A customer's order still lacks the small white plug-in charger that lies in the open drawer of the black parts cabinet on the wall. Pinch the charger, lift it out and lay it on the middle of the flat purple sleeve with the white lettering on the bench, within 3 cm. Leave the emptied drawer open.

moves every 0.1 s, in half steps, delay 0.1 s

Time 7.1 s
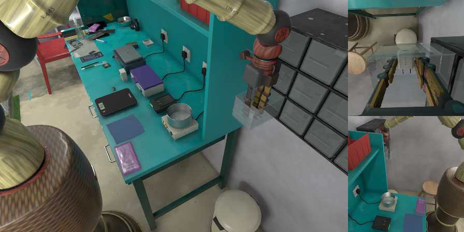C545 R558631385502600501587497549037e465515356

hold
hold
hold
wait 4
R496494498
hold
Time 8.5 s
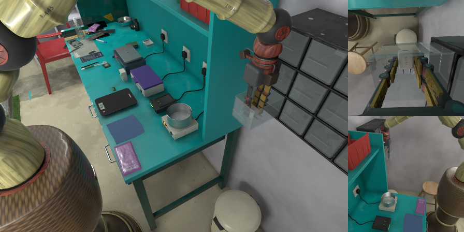C545 R558628384502600501587497549035e464514356

R494414499
R492408498
R490412497
R489426495
R487446494
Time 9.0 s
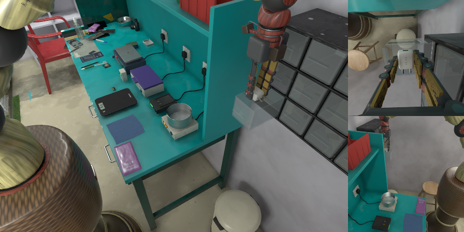C545 R557608384503600502587497549035e458507355

R489470495
hold
hold
hold
hold
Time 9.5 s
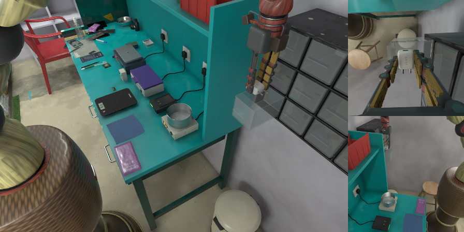C545 R556603383502600501587498549035e456504354

R474496494500500496500
R448498488502500492500
R420500482504500482500
R401502479508500473500
R391510483509500467500
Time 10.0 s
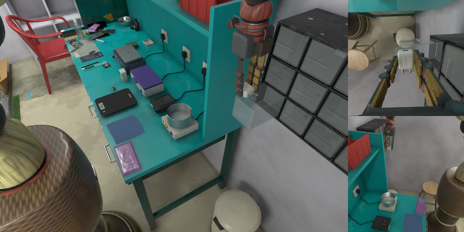C545 R545604381511599503586489549035e446495351

R386518488509500467500
R390528494508498475500
R394536500508498484500
R397546506e452482495
R398552509504500500500e468490502
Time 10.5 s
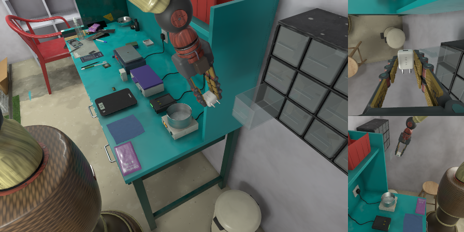C545 R517611378534593511581465547035e418481345

R400556514503500504500e480496506
R401560517505500504500e487502509
R404562520505498504500e496506513
R406564521505498504500e502508519
R405564523505498504500e505512522
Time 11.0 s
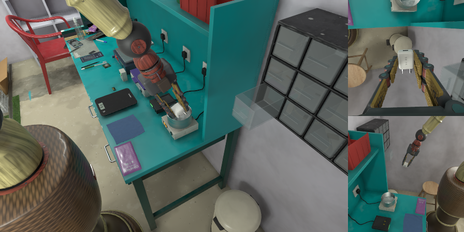C545 R493626383532594514581465547035e411479346

R405564523505498504500e508514524
R405564523504498506500e512518530
R405564523506498505500
R404566525506500505500
R402566524506500505500
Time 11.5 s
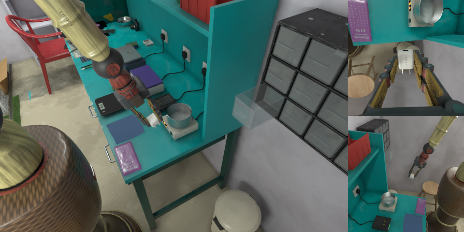C545 R469643388529594517582467547035e412483352

R406568526504498506500
R410570526503498508500e532542567
R419576521498498513500e540550574
R427580518497498516500e543556578
R438584515491500518500e543564581
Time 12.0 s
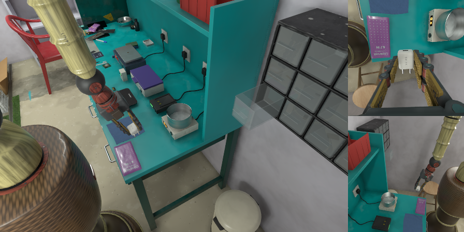C545 R448662393522596518584472547035e418491366

R444586511488500521500e543570587
R452586508486500520500
R460586505485500517500
R467586504487500514500
R472584502489500510500
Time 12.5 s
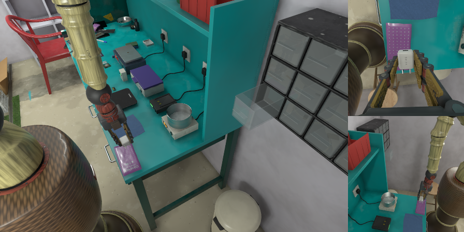C545 R435685396507600505587491549035e428509387

R478570500495500506500
R484550501498500504500
R489524499
R495506497
Re506502512
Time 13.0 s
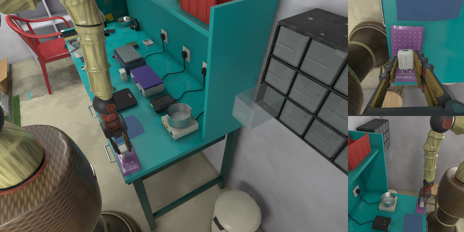C545 R431699397502600501587497549035e432525398

hold
hold
hold
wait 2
R502498496
hold
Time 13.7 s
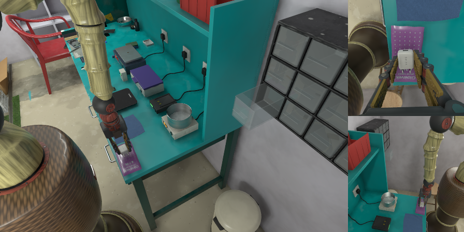C545 R431699397502600501587497549035e433525399

hold
R499496497
hold
hold
R503512495
R503526493
